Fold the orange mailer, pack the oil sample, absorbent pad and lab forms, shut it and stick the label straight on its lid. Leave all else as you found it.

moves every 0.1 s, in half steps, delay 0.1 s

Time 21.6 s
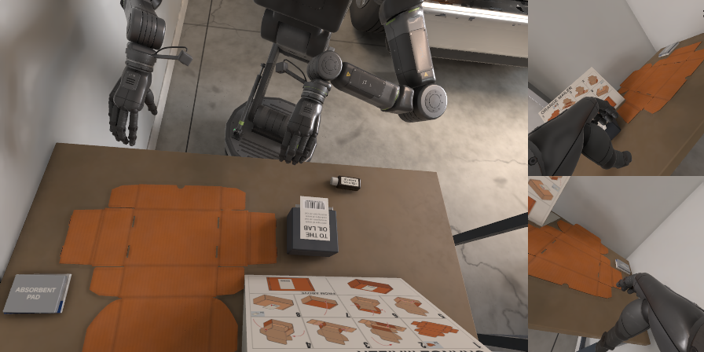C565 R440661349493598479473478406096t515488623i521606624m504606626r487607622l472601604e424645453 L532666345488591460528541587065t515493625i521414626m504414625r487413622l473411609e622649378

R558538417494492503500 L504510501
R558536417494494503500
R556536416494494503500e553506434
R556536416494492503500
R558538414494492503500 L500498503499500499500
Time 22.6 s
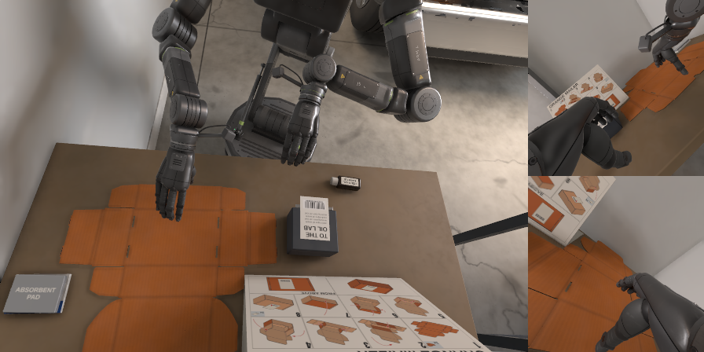C565 R466679311492596473485472405096t515488623i521606624m504606626r487607622l472601604e452646423 L532668345488590458524544587065t515493625i521414625m504414625r487413622l473411609e621650379

hold
hold
L499498501
hold
R497496500 L499496501
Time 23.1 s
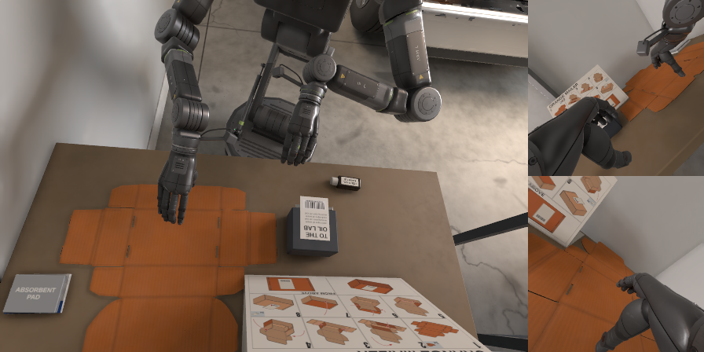C565 R466679311492596472485471405096t515488623i521606624m504606626r487607622l472601604e452646423 L532668345488590458524544587065t515493625i521414626m504414625r487413622l473411609e621650379

L497496503
R497496503
hold
hold
hold
Rt505503501i501502499
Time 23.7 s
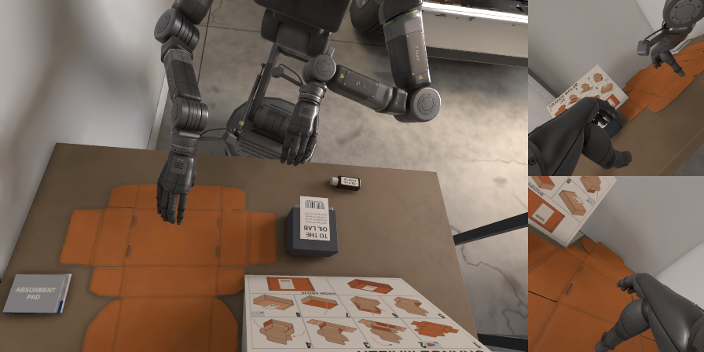C565 R465679311492596472485471405096t515488623i521606624m504606626r487607622l472601604e452646423 L532667345488590458524544587065t515493625i521414626m504414625r487413622l473411609e621651379

Rt534524502i501508497m500508499r500503499l499504498
Rt557555489i503523487m500519495r499512496l498503498
Rt554581469i504530480m500533487r497525488l494511493
Rt517589453i505527479m501537480r496528484l491515488
Rt488566461m501522487r497520486l491515486
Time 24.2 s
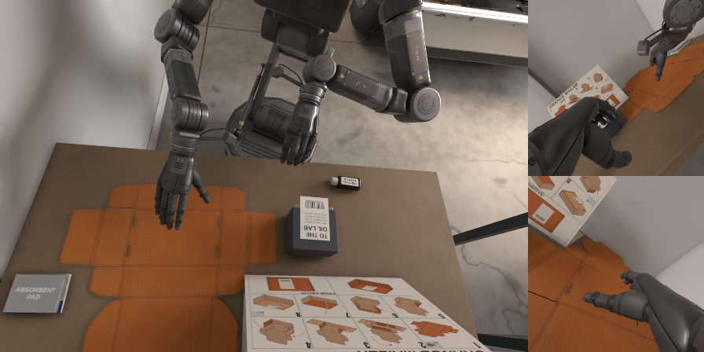C565 R465679311492596472485471405066t579551606i524632609m504632618r485625614l468608600e452646423 L532667345488590458524544587065t515493625i521414625m504414625r487413622l473411609e621651379

Rt479536479m501511491r498511491l494510490
Rt485514493i500503496m500506494r499507493
Rt491505499i500503496r499506493
R500514503t494503499i500502497l499502497
R499544501t497502499i500501499l499502497
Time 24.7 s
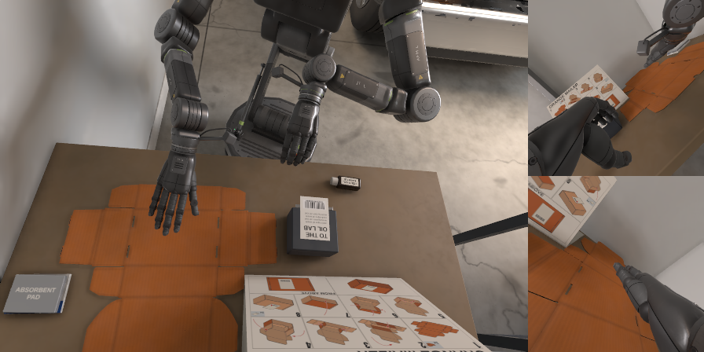C565 R465680311492596472485471405031t556603576i527644596m504654602r482644598l461621587e452647424 L532667345488590458524544587065t515493625i521414626m504414625r487413622l473411609e621651379

R499572501497500500500
R499584501
R500580503t501500500
R500564503
R499548501t499500500
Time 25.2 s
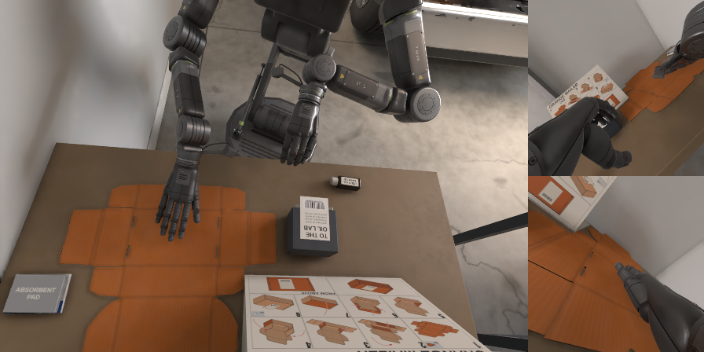C565 R465698311492595471485470406031t557603575i527644597m504654602r482645597l460621588e457653425 L532667345488590458524544587065t515493625i521414626m504414625r487413622l473411609e621651379

R499538501t497501500
R501526501
Rt496502500
Rt501500500m500501499
Rm500501499
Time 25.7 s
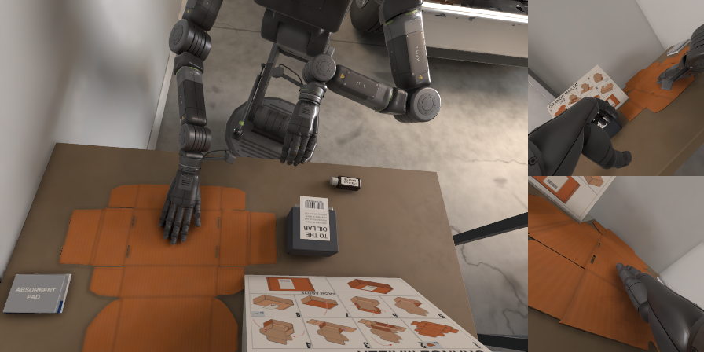C565 R465704311492595471485470406030t554604575i527644597m504655601r482645597l460621588e460654425 L532667345488590458524544587065t515493625i521414626m504414625r487413622l473411609e621651379

Rm500499501
R499498501t502499500m500500499
R499500501t501500500
R500504503m500499500
R500506503t499500500i500501499m500499502
R500508503i500501499m500499502
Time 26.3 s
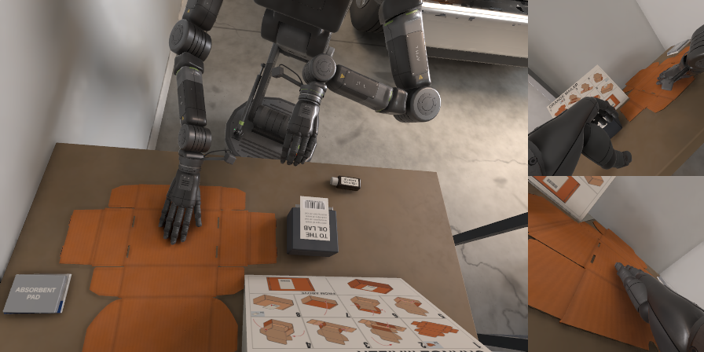C565 R465705310492595471485470406031t556604575i527645596m504655600r482645597l460621588e460654425 L532667345488590458524544587065t515493625i521414626m504414625r487413622l473411609e621651379

Rr500499501
R500506506i500499501m500497503
R499506521m500496504
R500508541503502500500r500499502
R499508559m500496505
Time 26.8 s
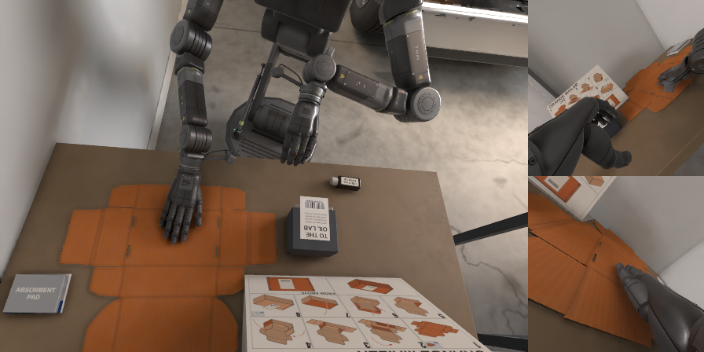C565 R466705311492595470485469406032t555604575i527646594m504656599r482645596l460621588e460655426 L532667345488590458524544587065t515493625i521414626m504414625r487413622l473411609e621651379

R500508568i500497502m500496505
R500508571504502498500i500497503
R500508571i500495504m500494507
R498510569i500495505
R500510571504502498500i500496505m500493508
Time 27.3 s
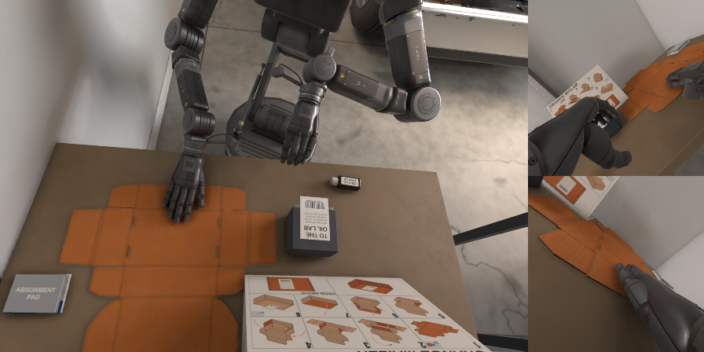C565 R466706327491595469484468407031t555604575i527644595m504656599r482646596l460621587e451665442 L532667345488590458524544587065t515493625i521414625m504414625r487413622l473411609e621651379

R500512571i500496505
R500512571506504500500m500493508
R498512572i500497504m500492508r501498502
R500512574m500492509
R501512572i500496505m500492509
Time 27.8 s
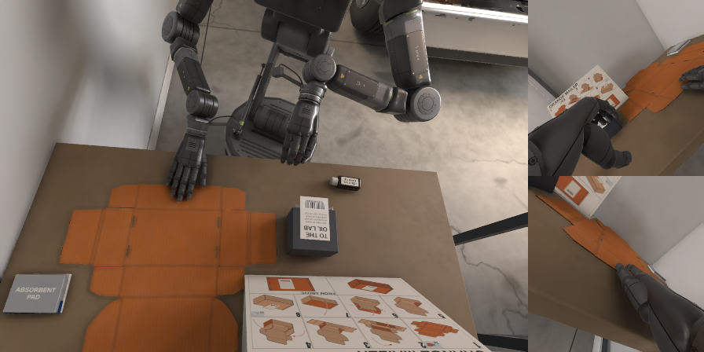C565 R466706343491594469483467407031t555604575i527645595m505655600r483646597l460621587e446669456 L532667345488590458524544587065t515493625i521414626m504414625r487413622l473411609e621651379

R505512571507502498500i500495506m500492509r500497503
R517512567i499495506m500491510
R529510560r499499501l500503497
R542512552507502498500m500492508
R551512545i500496504
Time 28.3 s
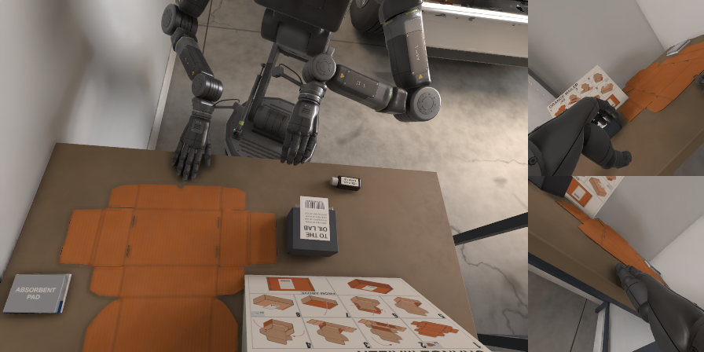C565 R470706358490594469482467407030t555604575i526643597m504654602r482644598l460623586e445673468 L532667345488590458524544587065t515493625i521414626m504414625r487413622l473411609e621651379

R557512542507502498500
R558512540i501496504m502492508r501500500l500499500
R557512539
R554512536l500499501
R538512527507500498500i502497503m503492508
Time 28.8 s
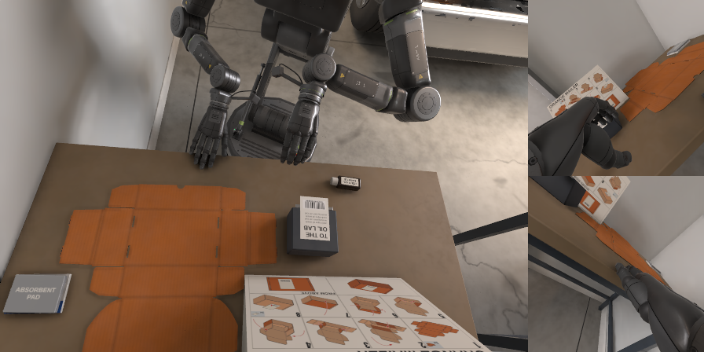C565 R482706366490594469480467408030t555604575i526643597m503653602r483644598l460623585e452678472 L532667345488590458524544587065t515493625i521414626m504414625r487413622l473411609e621651379

hold
hold
R503510503m503492508r499500500
hold
R503492503 L488500483506498500500t500506500i500494500m500493500r500494500l500495498
R503458503i501496504 L469502454515492498500t500512500i500488500m500488500r500488500l500490496e458492477
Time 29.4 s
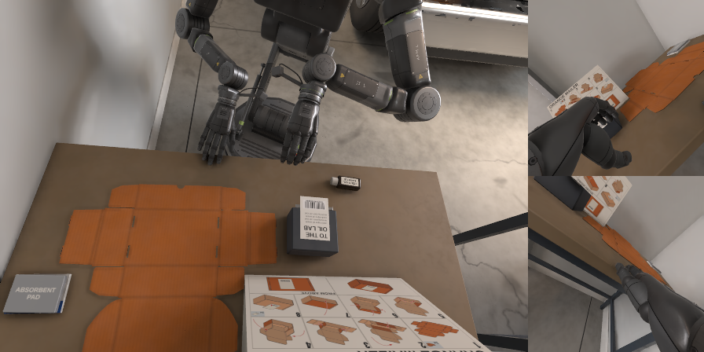C565 R485706369490594469480467408030t555604575i527643597m504653602r482645597l460623585e453679473 L532667345488590458524544587065t515493625i521413626m504414625r487413622l473411609e620651378

R497436492510492498500m502493508 L451504427524488498500t500516499i500484499m500483500r501487499l500488495e432488467
R489430476513480498500i500502499m500499501 L439504410528486496500t500514498i500487499m500486500r501488499l499489495e418484465
R485444467515470495500i499503497m499506495 L440510403530488497500i500492499r500492500e417484469
R483454462517466494500i499503497m498507493 L445514397528488499500r500494500e418480473
R484466461518466492500 L459524397525488499500e427480479
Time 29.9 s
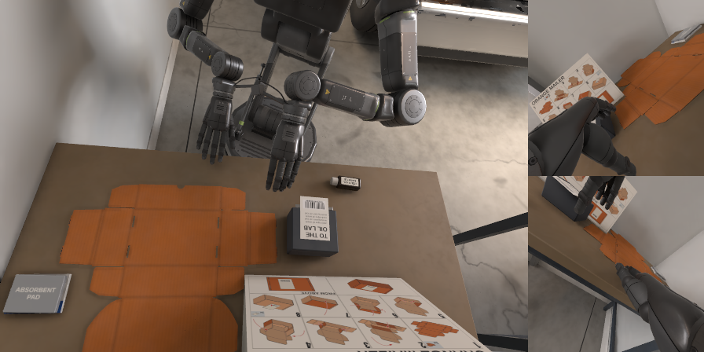C565 R485694365495597475490475404027t555604575i528643598m506648608r482645598l460623585e447673465 L521669329493597475516526595096t515511623i522395624m504395625r488396621l472397603e605648372

R486466459517464494500i500499500m499501498 L471530396523490499500e433476484
R486466459517464494500i500503496m500500499 L481536395520492499500
R487466461517466494500m500499500 L488540396517494499500
R487468461517466494500m500499500 L492540405514496499500
R487468461515466492500m500504495 L496532422510496501500
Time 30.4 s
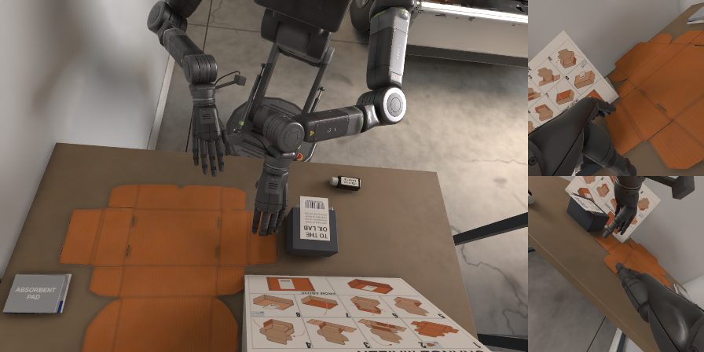C565 R481686355505600492521491403026t555604575i526641601m505648608r482645598l460623585e437658448 L513679301496600496509504600096t515512623i521396625m504394625r488394622l472397603e584641367

R487470464515468492500 L498518449506496503500
R490472466514470494500i500499500m500506493 L502508477501498501500
R494478478510478495500i501503496
R498486490
L501498501
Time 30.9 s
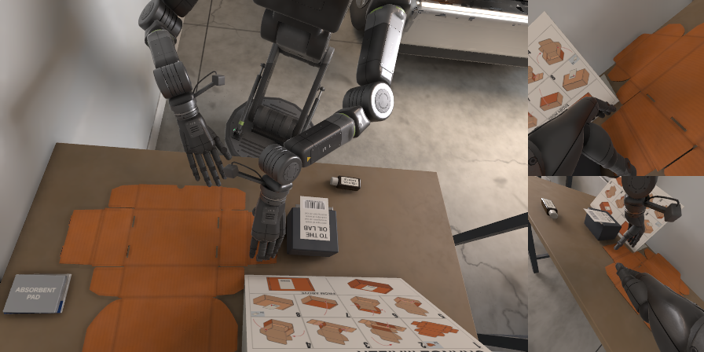C565 R478680347510599505543500410026t555604575i526639602m505650606r482645598l460623585e438650438 L513682292495600501507500600096t515512623i521396625m504394625r488394622l472397603e579638367

R501498501500500500500i500503496m500499500
Ri500499500m500503496
Ri500503496
hold
hold
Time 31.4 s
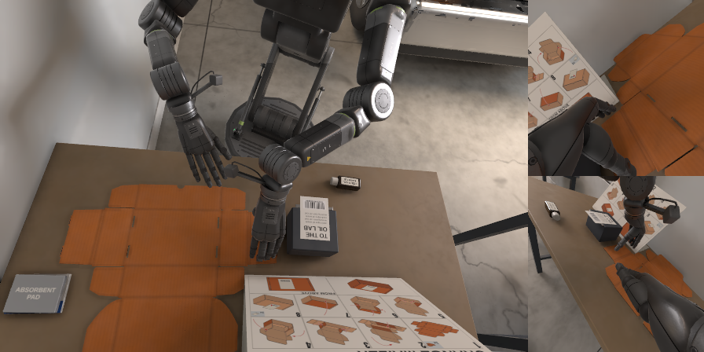C565 R478679347510599506544500410026t555604575i526639602m505650607r482645598l460623585e438649437 L513682292495600500507500600096t515512623i521396625m504394625r488394622l472397603e579638367

L503496503
R503498503i500499500
Ri500502497 L503498503
Ri500499500
Ri501505494
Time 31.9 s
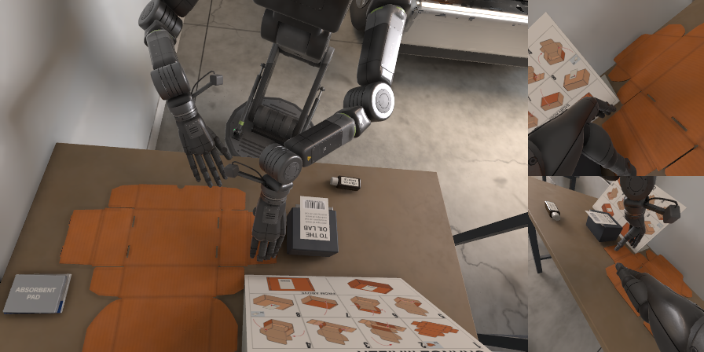C565 R478679347510599506544500410026t555604575i526639602m505650606r482645598l460623585e438649437 L513682292495600500507500600096t515512623i521396625m504394625r488394622l472397603e579638367

hold
hold
Ri500503496
Ri500499500 Lt500504499i500493497m500497499r500499500
Lt498512494i500484492m500490495r500493497l500496498
Ri500503496 Lt500519489i500478486m500486491r500485491l499489492
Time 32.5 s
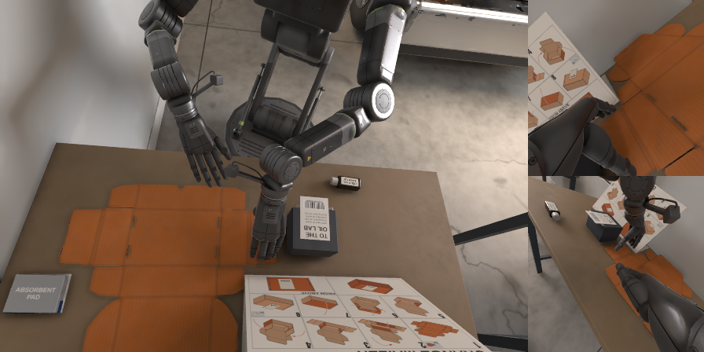C565 R478679347510599506544500410026t555604575i526639602m505650606r482645598l460623585e438650437 L513682292495600500507500600096t515515622i521394624m504392625r488393621l472397603e580638367

Lt503519486i500479485m500480485r500483488l499486489
Lt503513489i500487488r500483487l498485487
Lm500490492l499491491
Rm500499500 Lt497502497r500494494l499494494
Rm500503496 Lt498501499i500499499l499496495
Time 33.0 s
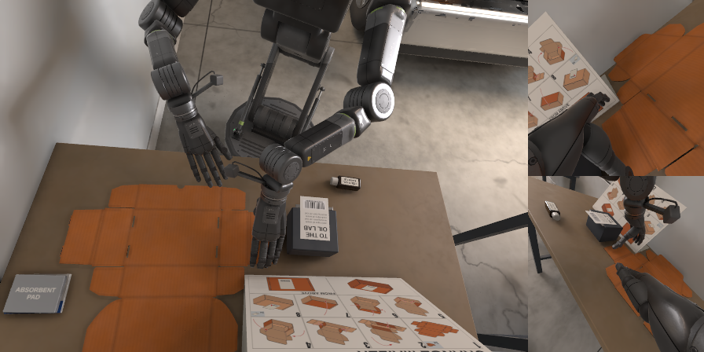C565 R478679347510599506544500410027t555604575i526640601m505650606r482645598l460623585e438650437 L513682292495600500507500600096t517536607i521371608m504371609r488371606l470379589e580638367

Rt501500500i500502497 Lr500499499l499496495
Rt515488507i499497504m500504496r501499501
Rt523462524i497484514m500491507r502493508l501498502
Rt509432541i496473520m499470517r503482516l504495507
Rt471411544i496471518m499463518r504473519l508488513
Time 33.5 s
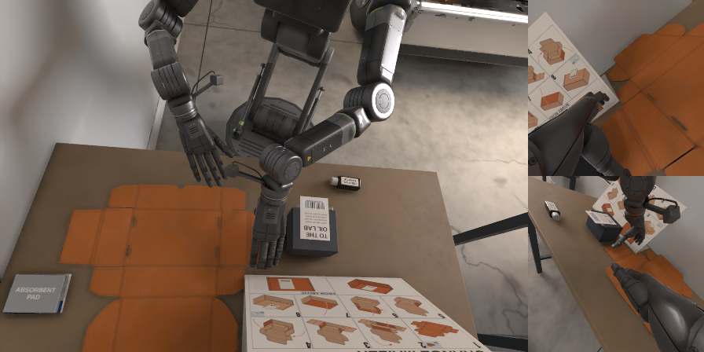C565 R478679347510599506544500410040t574583588i524632609m505645611r483641602l461622586e438650437 L513682292495600500507500600096t515536607i521370607m504370608r488369605l469375584e579638367

Rt441417527i497480511m500468510r504472516l510485514
Rt452447510m500483503l507490508
Rt470474498r501489504l503496503
Rt488491497l501497502
Rl501497502 L501504501
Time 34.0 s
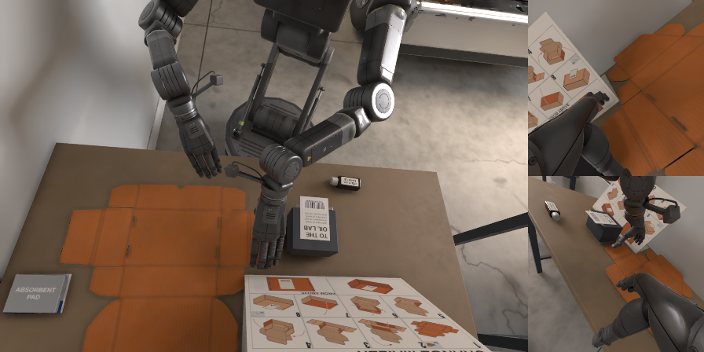C565 R478679347510599506544500410096t522491624i521605624m504607625r487610621l471607600e438650437 L513682292495600500507500600096t515536607i521370607m504370608r488369605l469375584e579638367

L503526500
Rt499499500l501499501 L501546499
L501550499
L500540500
L501530501
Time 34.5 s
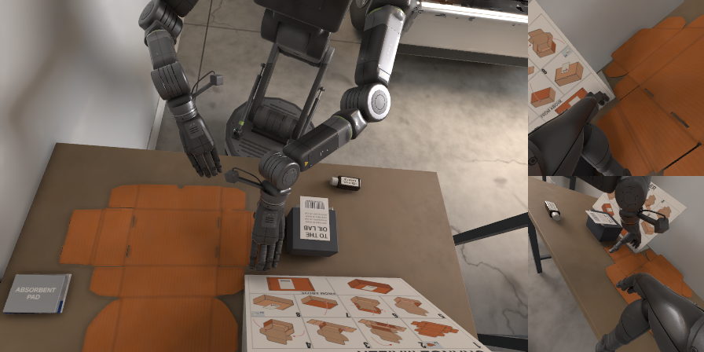C565 R478679347510599506544500410096t515487623i521604625m504607625r487607622l472605602e438650437 L513691292495600500507500600096t515536607i521370607m504370608r488369605l469375584e578641368

L501522501500500500500
L501510501
hold
hold
Lt500496503i500505504m501504504r500504504l501503503
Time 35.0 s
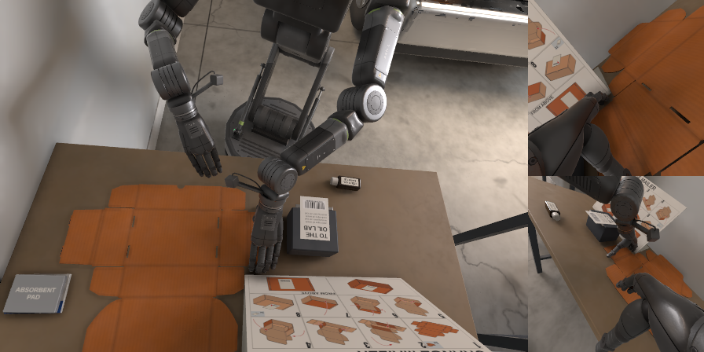C565 R478679347510599506544500410096t515488623i521604625m504607625r487607622l472604602e438649437 L513695292495600500507500600096t515536607i521370607m503370608r488369605l469375584e577642369

Lt500490507i500510508m501510508r500510508l502507508
Lt500488509i500512510m501513510r500512510l502509510
Lt500490507i500511508m501514510r500511508
L502506504t500496504i500501500m500503501r500504503
Lt500501498i500501499
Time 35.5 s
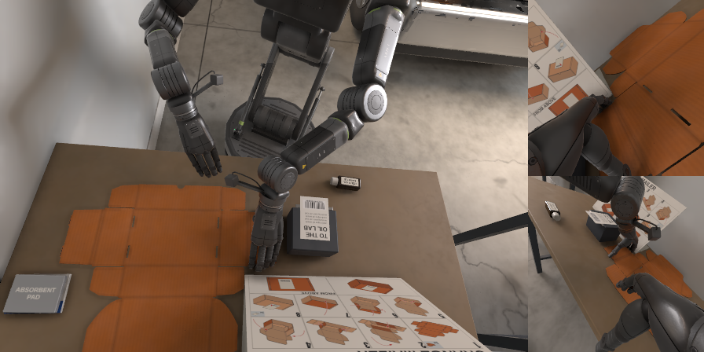C565 R478679347510599506544500410096t515488623i521604625m504607625r487607622l472604602e438649437 L513693291495600499507501600096t515529613i521379616m504374615r488382615l472384593e577642369

Lt500500498i500501499
L502506504t500497501i500505503m500503501r500502501l500503502
Lt500496503m500505502r500501501
hold
Lr500502501
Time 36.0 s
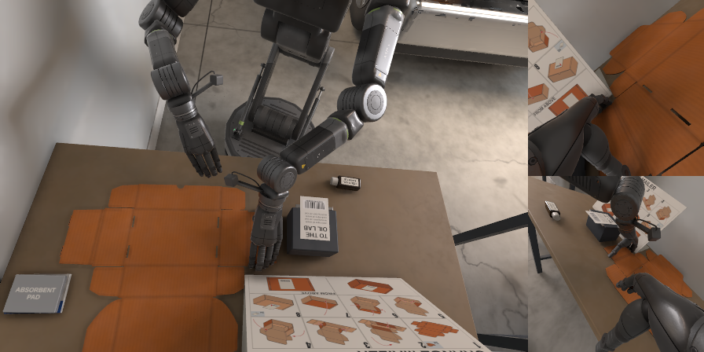C565 R478679347510599506544500410096t515488623i521604625m504607625r487607622l472604602e438649437 L513694291495600499507501600096t515529612i521379615m504376614r487381614l472388596e577642369

Lm500503502
L503504503r500503501
Lt500498501r500502501
hold
Lt500496502i500506503m500504502l500501501
hold
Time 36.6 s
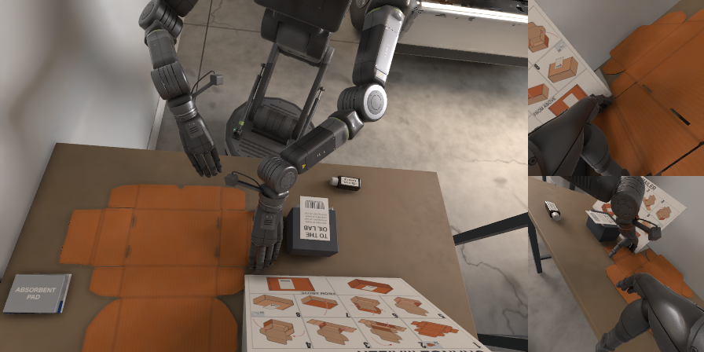C565 R478679347510599506544500410096t515488623i521604625m504607625r487607622l472604602e438649437 L513693291495600499507501600096t516527614i521379615m504376615r487381615l472388596e577642369

hold
L503506508
L502506524
L503504538503502500500t499497502i500507504m500505503
R501498501 L502504548503504500500t499497502l500501501
L502504548t498496502
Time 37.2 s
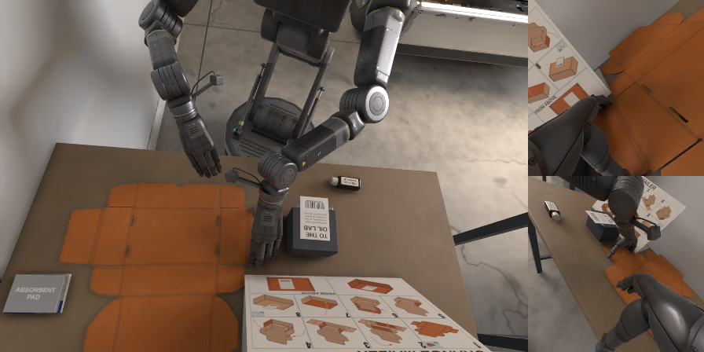C565 R478679347511599506544500410096t515488623i521604625m504607625r487607622l472604602e438649437 L513693295494600499508501600096t517526615i521381616m503378616r487381615l472389597e581645370

L500504550504504498500t498495502i500506503m501505502l500502502
L503506544504504498500t499495502i500506503m501506503l500502502
L503506530i500506503l500499499
Lt500497502i500506503m500506503r500501500l500502501
Lt499496502i500507503m500507503
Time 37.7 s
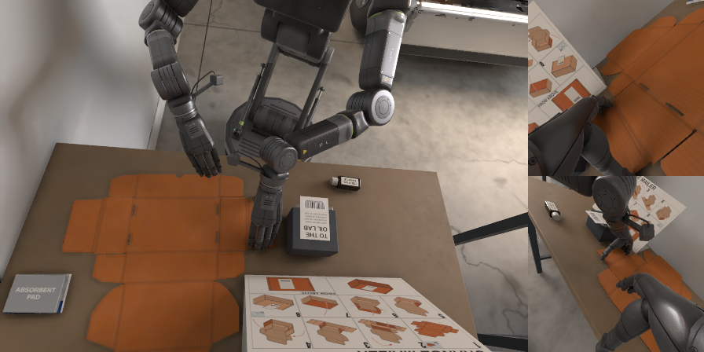C565 R478679347510599506544500410096t515488623i521604625m504607625r487607622l472604602e438650437 L512693304494600499510502599096t516522617i521384618m504379617r487383615l472391599e585648371

L502508507t499495502
Lt498494503i500507503m501508503l500501501
R480496495499506504500 L502498507t500496502i500504502m501506502r500499499l500498499
R451494485500514511500 L503482506t503502499i500498498m501502499r500495497l499493495
R424492476501522517500 L500460508t500507496i500492494m501497496r500492495l500492493
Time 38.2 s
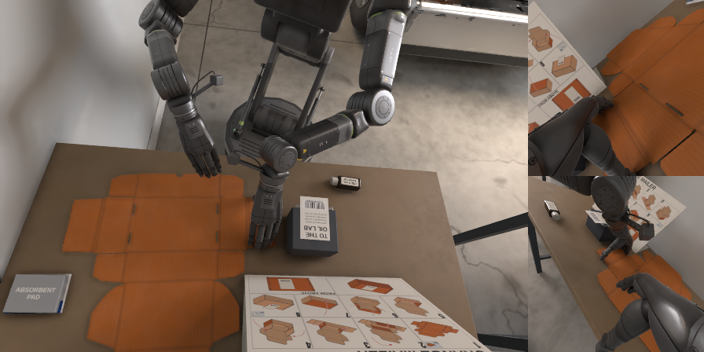C565 R477679347510599505543501410096t515488623i521604625m504607625r487607622l472604602e438649437 L512692304495600499510501599096t515521618i521386619m503379618r487383615l472392599e585648371

R414490472498526520500 L499436510t498510494i500489492m500494495r500493495l499490491
R407488471498528523500 L505424527501498499500t495508495
R405488470498528523500 L520426546503494494500t499504497
R408490469499528521500 L535442565505490491500e531492493
R407490468498528523500 L548460577507486490500e538498497
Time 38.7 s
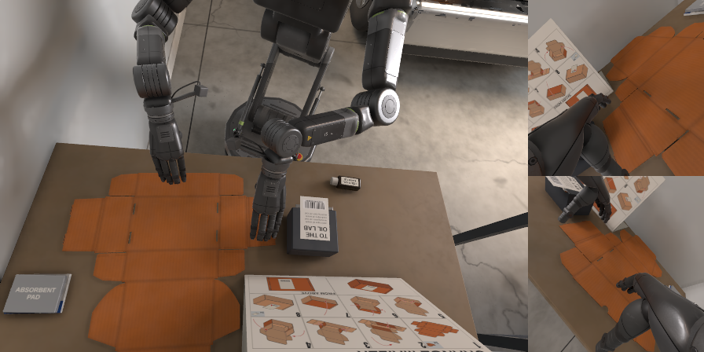C565 R453677338493600505520506402096t515488623i521604625m504607625r487607622l472604602e436642434 L515677311497600501508499600096t514530612i521376612m504376613r487375609l471380589e590644369

R408490469498528523500 L555474584507486490500
R411490469498528523500 L557478586508486488500
R427492476499522518500 L554478580508486488500
R454494485499514513500 L548482569507488490500
R476496494 L532488548504492493500
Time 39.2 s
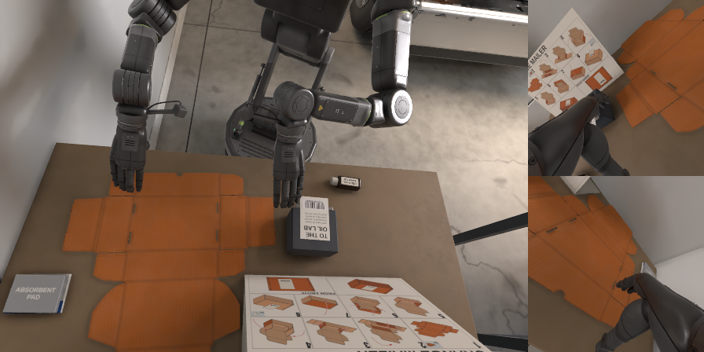C565 R432676331477597507497507400096t515488623i521604625m504607625r487607622l472604602e437636429 L527671330505600506496494600096t515530612i521376612m504376613r487375609l471380589e598646370

L516494523
hold
hold
R501498501
hold
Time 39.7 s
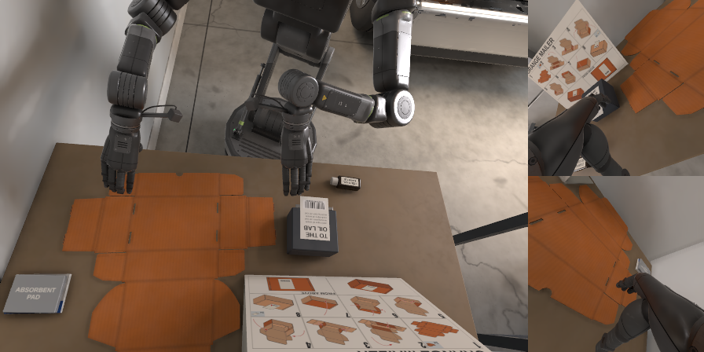C565 R430676330476597507495506400096t515488623i521604625m504607625r487607622l472604602e437636428 L530670335507599508493493599096t515530612i521376612m504376613r487375609l471380589e599647370

hold
Lt500499501i500501502
Lt500495504i500506506m500503503r500502502
Lt502490507i500513509m500510507r500507506l500503503
Lt500485509i500513509m500515510r500509507l501509508
Lt500486507i500513507m500511508r500511508l501513511
Lm500509505r500508505l500509508
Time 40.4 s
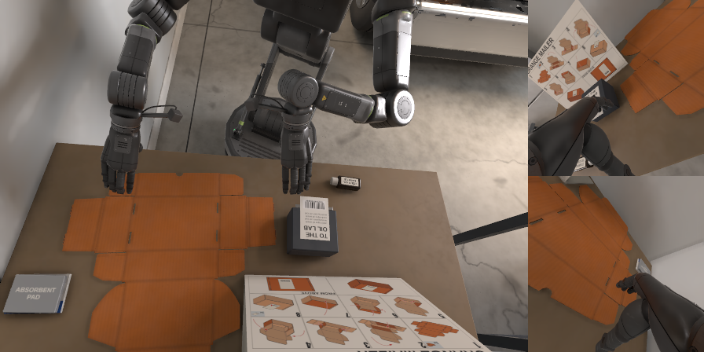C565 R430676330476597507496506400096t515488623i521604625m504607625r487607622l472604602e437636428 L530670335507599508493493599096t515519620i521388621m504387622r487382615l471385594e598647370

Lr500509505
Ll500505503
hold
hold
Ll500498499 B506500500
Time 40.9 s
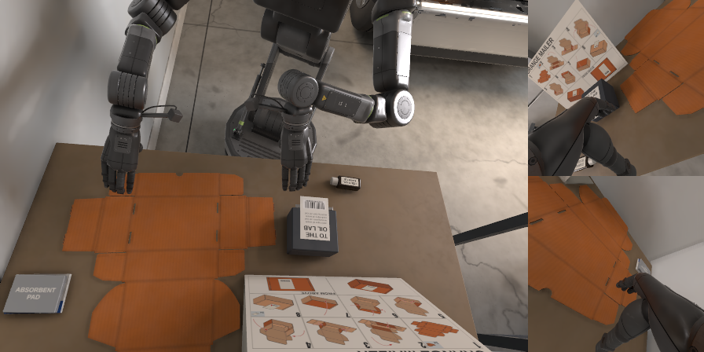C565 R430676330476597507496506400096t515488623i521604625m504607625r487607622l472604602e437636428 L530670335507599508493493599096t515512623i521394624m504393625r487393621l472397603e598647370

B516499500
B529497501
B540496501
B548496501
B552496501
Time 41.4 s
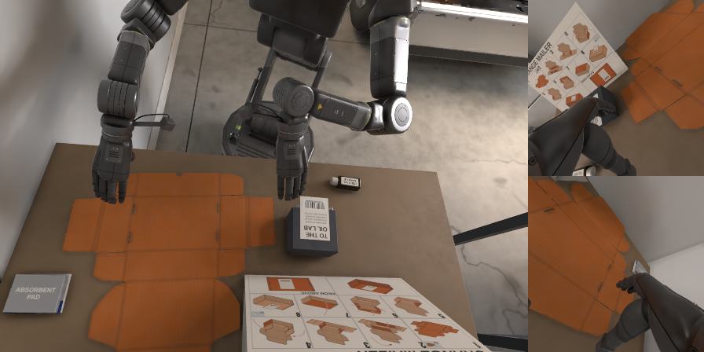C565 R424675318476597507496506400096t515488623i521604625m504607625r487607622l472604602e430636414 L524670323507599508493493599096t515512623i521394624m504393625r487393621l472395602e591647356

B554496501
B551496501
B546496501
B537497501
B527498500
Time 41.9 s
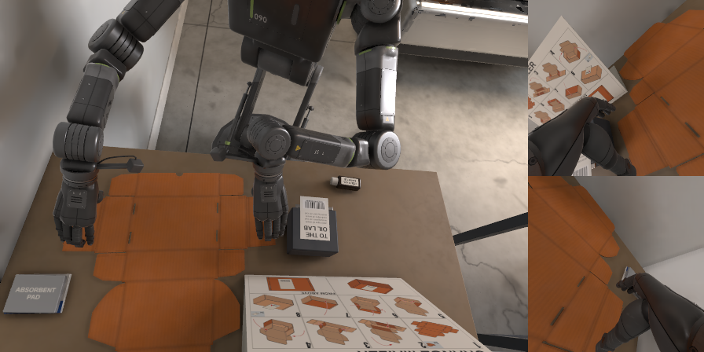C565 R413676295476597507496506400096t515488623i521604625m504607625r487607622l472604602e420636394 L513670300507599508492492599096t515512623i521394624m504393625r487393621l472395602e582647337

B515499500
hold
hold
hold
hold
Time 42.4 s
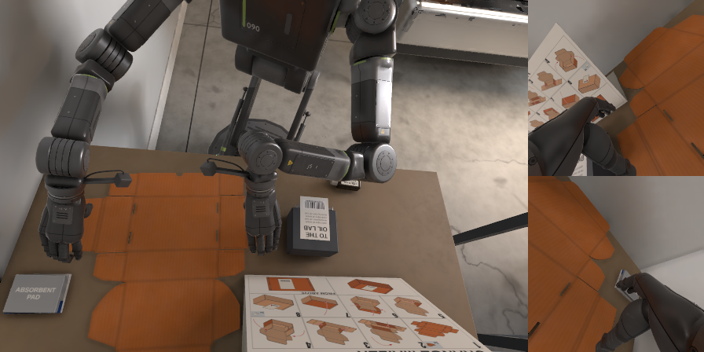C565 R410675290476597507496506400096t515488623i521604625m504607625r487607622l472604602e416636388 L511669295507599508492493599096t515512623i521394624m504393625r487393621l472395602e578647330

hold
hold
hold
hold
hold
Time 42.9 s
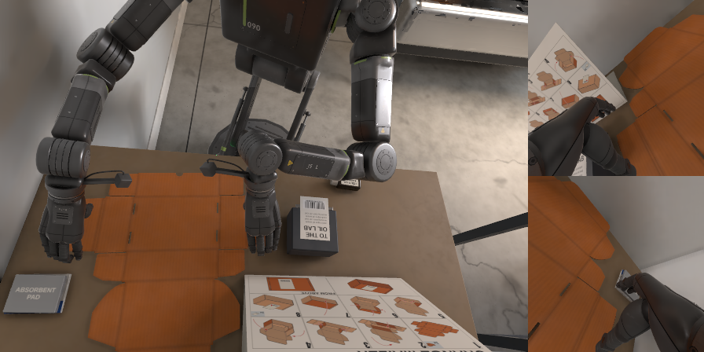C565 R410676289476597507496506400096t515488623i521604625m504607625r487607622l472604602e417636387 L510670294507599508492492599096t515512623i521394624m504393625r487393621l472395602e578647330

hold
hold
hold
hold
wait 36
R500514503 L500524503
